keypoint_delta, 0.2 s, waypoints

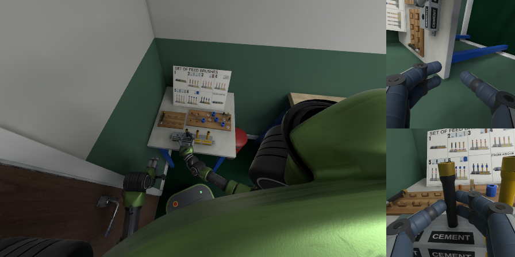R -41 769 398, 1 1 100, 100 0 -1, 9, tips 0 -13 144, 12 13 146, -12 13 146. L -207 731 192, 5 66 75, -4 75 -66, 26, tips 0 22 145, 12 -21 147, -12 -21 147. Base. Head -22 60. Camera 844, 0 87 50, 100 0 0

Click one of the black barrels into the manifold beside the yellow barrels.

R500498500495500499504500499t500498500i500501500m500501500 L500500499500503497501496503t500500500i500500500m500500500 B500500500 E501499
